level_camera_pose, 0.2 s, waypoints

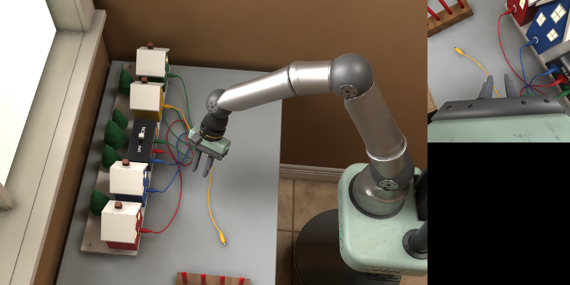R -39 1344 716, -25 87 -43, -87 -1 49, 25. Camera 1441, 0 86 51, 100 0 0
R490836429475587457413499549025

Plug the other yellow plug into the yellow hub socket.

R495836416485587453404500529025
